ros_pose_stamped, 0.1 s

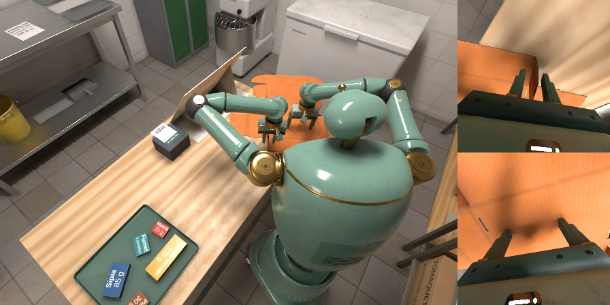R 498 13 15, 0 0 -100, 8 100 0, 96. L 386 176 49, 5 0 -100, 7 100 0, 32. Base. Camera -305 355 911, 59 0 -81, 0 -100 0
right_pose: {position: {x: 0.4983, y: 0.0133, z: 0.0149}, orientation: {x: 0.040, y: 0.999, z: 0.000, w: 0.001}}
right_gripper: {position: 0.0957}
left_pose: {position: {x: 0.3864, y: 0.1755, z: 0.0485}, orientation: {x: 0.037, y: 0.999, z: 0.001, w: 0.026}}
left_gripper: {position: 0.0321}
base: {forward: 0.0000, left: 0.0000, turn_left: 0.000}

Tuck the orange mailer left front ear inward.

right_pose: {position: {x: 0.4978, y: 0.0124, z: 0.0054}, orientation: {x: 0.039, y: 0.999, z: -0.001, w: -0.002}}
right_gripper: {position: 0.0960}
left_pose: {position: {x: 0.3873, y: 0.1758, z: 0.0457}, orientation: {x: 0.036, y: 0.999, z: 0.000, w: 0.026}}
base: {forward: -0.0001, left: 0.0002, turn_left: 0.000}
